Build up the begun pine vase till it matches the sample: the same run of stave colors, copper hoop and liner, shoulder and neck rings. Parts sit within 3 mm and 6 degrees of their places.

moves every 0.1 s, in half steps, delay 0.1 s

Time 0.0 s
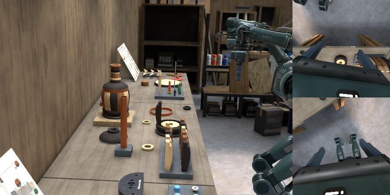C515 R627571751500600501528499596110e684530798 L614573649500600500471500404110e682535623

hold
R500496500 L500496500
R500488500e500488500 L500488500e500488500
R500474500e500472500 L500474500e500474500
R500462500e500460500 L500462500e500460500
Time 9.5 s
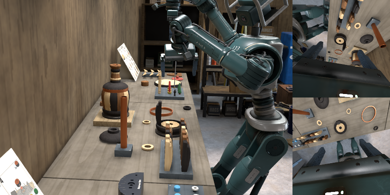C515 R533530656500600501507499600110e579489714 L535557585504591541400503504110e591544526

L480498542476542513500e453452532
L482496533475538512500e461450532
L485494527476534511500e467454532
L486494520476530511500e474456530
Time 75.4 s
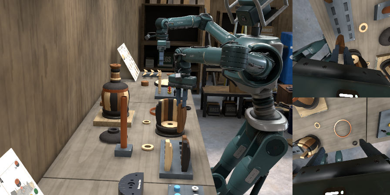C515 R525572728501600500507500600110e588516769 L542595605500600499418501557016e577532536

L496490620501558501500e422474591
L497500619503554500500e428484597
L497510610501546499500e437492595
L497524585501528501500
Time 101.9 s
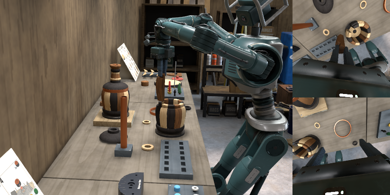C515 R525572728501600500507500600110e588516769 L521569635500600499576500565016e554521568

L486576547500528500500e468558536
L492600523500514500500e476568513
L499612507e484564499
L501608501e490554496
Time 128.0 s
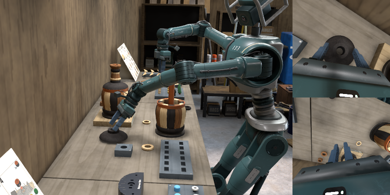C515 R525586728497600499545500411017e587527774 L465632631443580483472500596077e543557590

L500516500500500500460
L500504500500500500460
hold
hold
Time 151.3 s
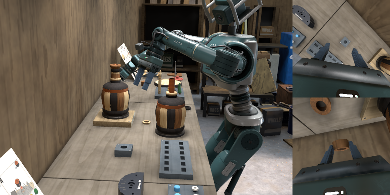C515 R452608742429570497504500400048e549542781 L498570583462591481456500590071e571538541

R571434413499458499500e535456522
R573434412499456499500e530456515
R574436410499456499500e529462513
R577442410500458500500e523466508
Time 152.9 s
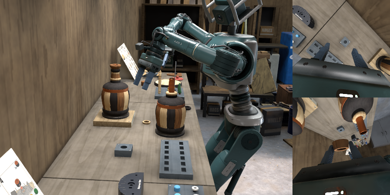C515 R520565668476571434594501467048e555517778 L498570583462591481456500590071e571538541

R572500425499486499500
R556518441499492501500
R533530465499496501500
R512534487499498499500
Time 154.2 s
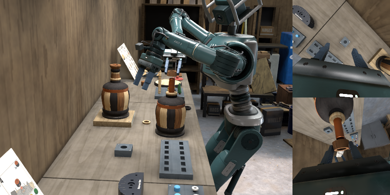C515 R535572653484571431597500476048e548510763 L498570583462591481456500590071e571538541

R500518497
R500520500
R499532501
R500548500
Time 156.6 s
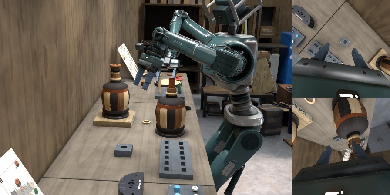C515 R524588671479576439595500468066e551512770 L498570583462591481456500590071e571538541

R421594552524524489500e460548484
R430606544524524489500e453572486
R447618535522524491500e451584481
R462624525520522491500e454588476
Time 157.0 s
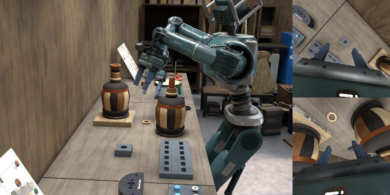C515 R508608681477587456588499452066e544522768 L498570583462591481456500590071e571538541

R479624513513514495500e461588474
R492616506506508497500e476596491
R500590503e487582496
R501558501
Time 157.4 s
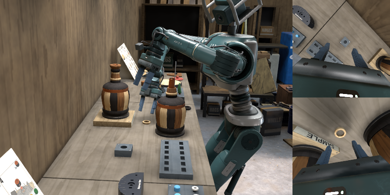C515 R504633684477591465583499445066e536541764 L498570583462591481456500590071e571538541

R499528499
R499512499
hold
hold
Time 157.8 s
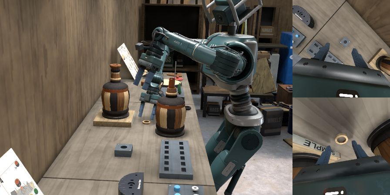C515 R504639684477591465583500444066e536548764 L498570583462591481456500590071e571538541

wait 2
R501510496
R501520490
R501526490
R500524497501500501460
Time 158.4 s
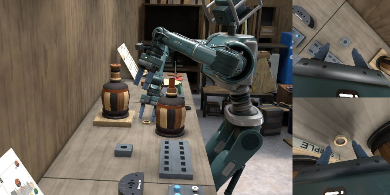C515 R504642682477591465583500444066e535550763 L498570583462591481456500590071e571538541

R501516501501500501460
R500506500500500500460
R500500500500500500460
R500500500500500500460
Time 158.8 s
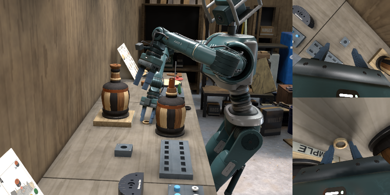C515 R504644682476591465583500444043e535552762 L498570583462591481456500590071e571538541

R500500500500500500490
R500496500500500500490
R500476500500500500490
R500450500e503460506
R500418497e507440510
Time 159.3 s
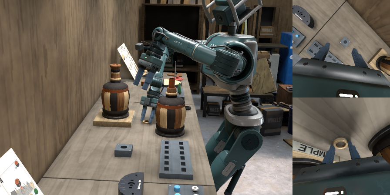C515 R504641682476591465583500444042e535548763 L498570583462591481456500590071e571537541

R503396494e513428515
R510386490e517426514
R515380481e517424505
R525384474e517432500
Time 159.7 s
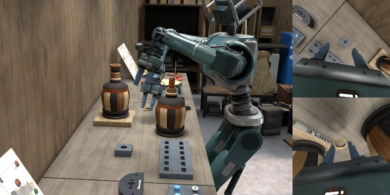C515 R505622681476591465583501444042e537537765 L498570583462591481456500590071e571538541

R529384470e518434498
R534388464e517438491
R539392459e515440481
R541394454e515442478
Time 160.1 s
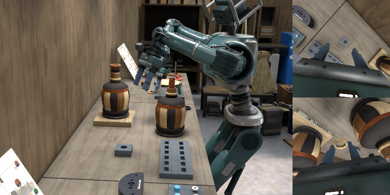C515 R511598675476591465583501444042e541523764 L498570583462591481456500590071e571538541

R544396451499498499500e516442471
R550402448
R554408443
R555424442
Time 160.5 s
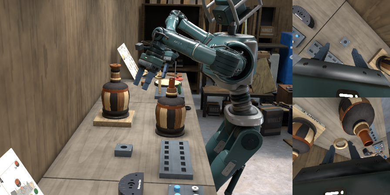C515 R521576665477591465583500445042e544511758 L498570583462591481456500590071e571538541

R554444443
R544480454
R530514468
R517534483
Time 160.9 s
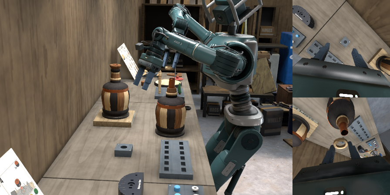C515 R532565654477591465583500445042e546502748 L498570583462591481456500590071e571538541

R506536494
R501526499
R500514500
hold
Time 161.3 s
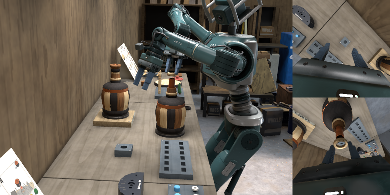C515 R534571652477591465583500445042e545503745 L498570583462591481456500590071e571538541

hold
hold
R501506501
R501514501
R501518501
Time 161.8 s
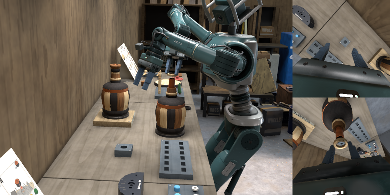C515 R534572652477591465583500445042e544503745 L498570583462591481456500590071e571538541

R500518503
R501520501e500498494
R500524500
R500538500
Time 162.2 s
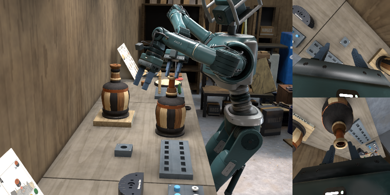C515 R534576653477591465583500445042e544504744 L498570583462591481456500590071e571538541

R500550500
R500546500
R500532500
R501516501
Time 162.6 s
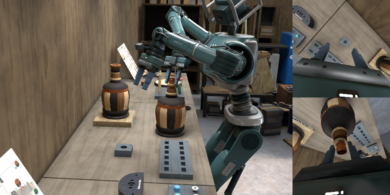C515 R534585652477591465583500445042e541506742 L498570583462591481456500590071e571538541

R501506501
hold
hold
R500500500500500500500
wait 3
R500500500500500500515
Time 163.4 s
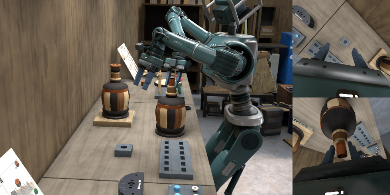C515 R534587653476591465584500445042e541507741 L498570583462591481456500590071e571538541

hold
hold
hold
R502494504
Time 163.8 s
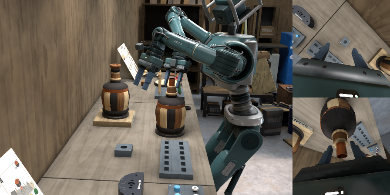C515 R534587653476591465584500445057e541507741 L498570583462591481456500590071e571538541

R507476510
R513468524500498500503
R522478546500494500500
R527498570500482500508
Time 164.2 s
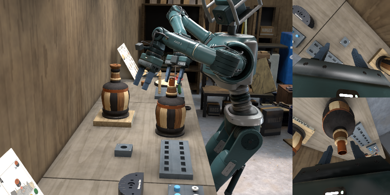C515 R536582656477591465584501446057e543505745 L498570583462591481456500590071e571538541

R533518590500462500500
R538534599501442499511
R538540599501428499500e539580628
R538542597500420500506e550584610
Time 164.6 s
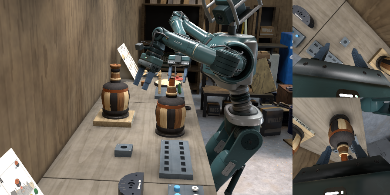C515 R543587675489591459597500475068e548513767 L498570583462591482456500590071e571538541

R538546594500418500500
R538548594501418501500
R538548594503418500500
R536550595503418500500
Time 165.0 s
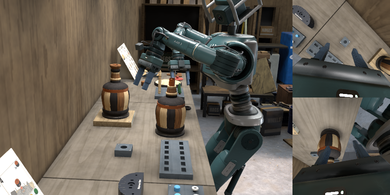C515 R552597697516591461592501540071e562534791 L498570583462591482456500590071e571538541

R534552595501418499500
R532552597501418499500e537530527
R532554597503418500500e530522520
R532556597501416501500e524520512
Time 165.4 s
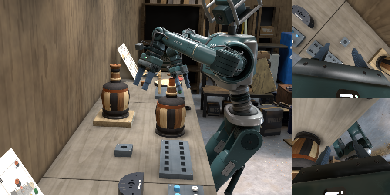C515 R558606715534590474560501580071e569541796 L498570583462591481456500590071e571538541

R529558597501416501500
R525558598503418500500
R524562600503422500500
R524570597503430500500
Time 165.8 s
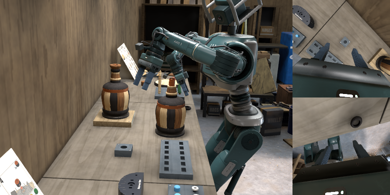C515 R564618735542591497505501600071e575546800 L498570583462591481456500590071e571538541

R522576590503448503500
R517572572503468503500
R510560542503484500500
R502542516
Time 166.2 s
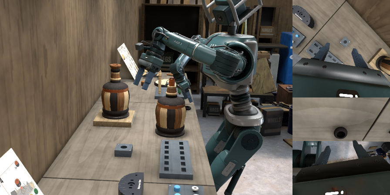C515 R569633751541591511473501596071e583551803 L498570583462591481456500590071e571538541

R497522503
R499508501
hold
hold
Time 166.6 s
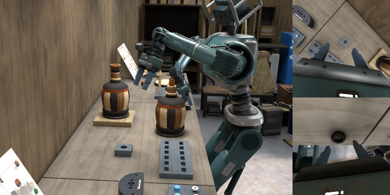C515 R569638752541591512472500596071e582553802 L498570583462591481456500590071e571538541

R498514496
R497528492
R497536494e484522493
R499532499500500500460e499526499
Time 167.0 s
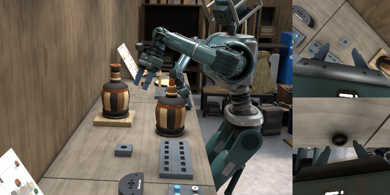C515 R568641751541590512472500596071e580554801 L498570583462591481456500590071e571538541

R500520500500500500460
R500506500499500501460
R499500499500500503460
R500500500501500501460
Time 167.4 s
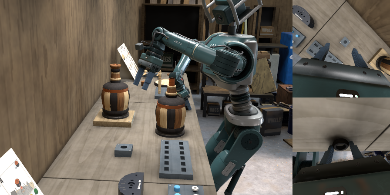C515 R568645751541591512472500596049e579557801 L498570583462591481456500590071e571538541

R500500500500500500490
R500496500500500500490
R499476499500500500490
R497452492
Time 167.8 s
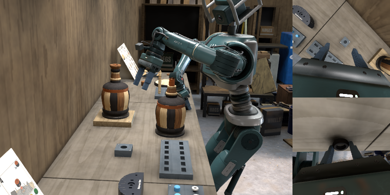C515 R568644751540591512472500596048e579557801 L498570583462591481456500590071e571538541

R491426472
R485410449
R478406433
R475410421e421470467
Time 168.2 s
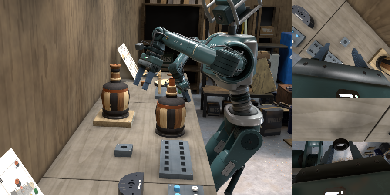C515 R566628744540591512472499596048e578554801 L498570583462591481456500590071e571538541

R471416414e410464456 Le500498500
R469420410e408464446
R469422407499502499500e412464436
R469422405e418458430
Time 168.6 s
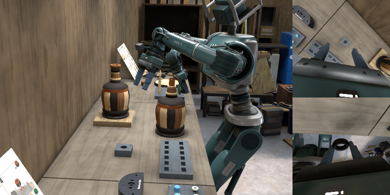C515 R560610726540591513471499596048e561547792 L498570583462591481456500590071e571538541

R469426402e422458420
R468430400499500499500e428462413
R468430400e438462411
R466432402e448462409
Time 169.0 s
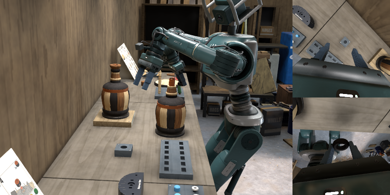C515 R554595705540591513472499596048e544538776 L498570583462591481456500590071e571538541

R468434400e457462406
R466438399e462468401
R466440396e471468400
R466440396e479468397
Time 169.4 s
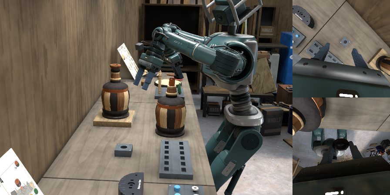C515 R547581684541590513472499596048e535530755 L498570583462591481456500590071e571538541

R466444396e486472396
R465452398e492480393
R469468407e497488404
R474486426e501496421
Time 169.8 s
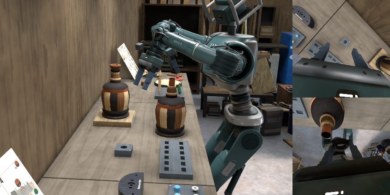C515 R540570662541590512472500596048e531525733 L498570583462591481456500590071e571538541

R485508455
R492524482
R497522497
R499510501
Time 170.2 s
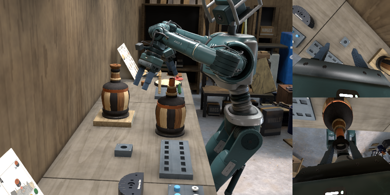C515 R538572654541591512472500596048e531525722 L498570583462591481456500590071e571538541

R499504501
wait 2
R500500500
hold
R501506501
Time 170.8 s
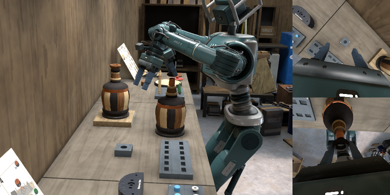C515 R537572654541591512472500596048e531526722 L498570583462591481456500590071e571538541

R500514503
R500518503
R500520503
R500530500
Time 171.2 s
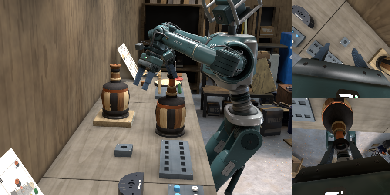C515 R538575654541591512472500596048e530527722 L498570583462591481456500590071e571538541

R500540500
R500538500
R500528500
R500516500
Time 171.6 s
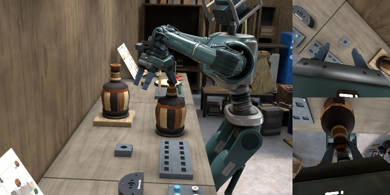C515 R538582655541591512472500596048e529531723 L498570583462591481456500590071e571538541

hold
hold
hold
R500500500500500500516
hold
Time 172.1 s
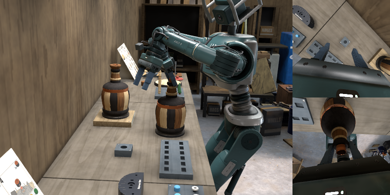C515 R538584655541591512472500596048e529532723 L498570583462591481456500590071e571538541

hold
hold
R500486500
R500464500
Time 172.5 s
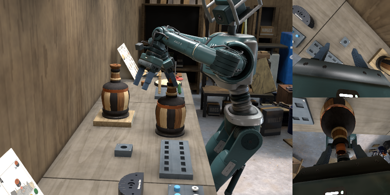C515 R538584655541591512472500596064e529532723 L498570583462591481456500590071e571538541

R497444506500502500500e509468505
R489434517500504500500e510462515
R473440537500512500505
R455460562500522500500
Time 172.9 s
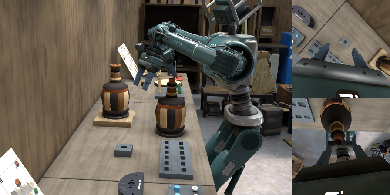C515 R536572657541591511474500597064e530527724 L498570583462591481456500590071e571538541

R443486581500538500507
R436508591501554499500
R432522592501566499504
R430532591500572500500e524516605
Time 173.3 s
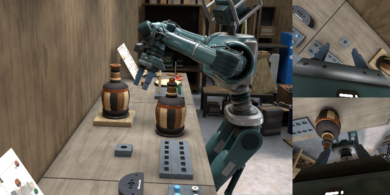C515 R523570674542591498506500600077e532526741 L498570583462591481456500590071e571538541

R432540590500576500504e531514598
R432544590500576500500
R432548587500576500500
R432550587501576501500
